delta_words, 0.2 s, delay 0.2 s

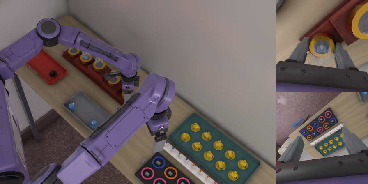R 80 907 533, 0 100 0, -34 0 94, 94. L 13 1271 947, 0 100 1, 6 -1 100, 62. Base. Camera 1323, 4 80 60, 100 -5 0

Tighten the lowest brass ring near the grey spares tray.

R right 0 L right 0 ccw 59 B500500500
